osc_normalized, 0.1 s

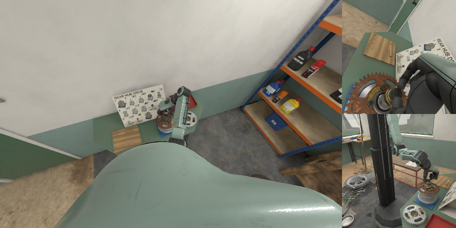R 590 -97 199, 0 0 -100, 27 96 0, 10, tips 23 35 129, 25 74 130, 8 54 76, -13 51 68. Base. Head -14 58. Camera 99 -17 992, 52 -13 -85, -24 -97 0

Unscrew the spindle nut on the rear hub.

[-0.002, -0.003, -0.001, 0.000, 0.005, -0.274, 0.76, 0.000, 0.000, 0.000, 0.000, 0.008, 0.000, 0.000, 0.000, 0.000, 0.000, 0.000, 0.000, 0.000, 0.000, 0.000, 0.000, 0.000]
